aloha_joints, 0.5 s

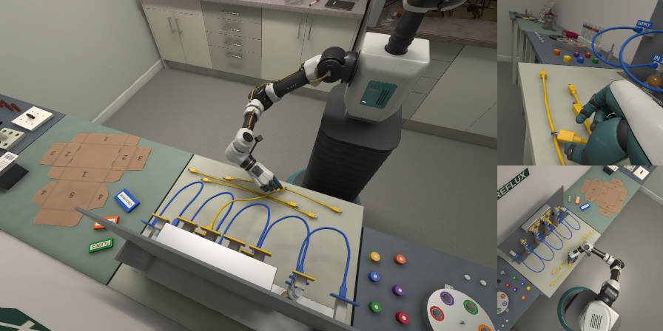R joints 4 53 105 112 -71 -41, 393 -256 866, -15 54 -83, 58 73 37, 15, tips 15 25 125, 15 68 126, 6 43 74, -10 40 66, -21 39 60. Torso joints 313. Base. Camera 859 -163 1679, -52 -24 -82, -37 93 -4
[0.071, 0.932, 1.824, 1.962, -1.243, -0.714, 0.16, 0.015, 0.025, 0.125, 0.015, 0.068, 0.126, 0.006, 0.043, 0.074, -0.010, 0.040, 0.066, -0.021, 0.039, 0.060, 0.313, 0.000, 0.000, 0.000]

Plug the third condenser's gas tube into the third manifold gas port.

[0.107, 0.805, 1.773, 1.860, -1.334, -0.741, 0.09, 0.016, 0.032, 0.124, 0.016, 0.062, 0.125, 0.006, 0.043, 0.073, -0.010, 0.040, 0.066, -0.021, 0.039, 0.059, 0.313, 0.000, 0.000, 0.000]
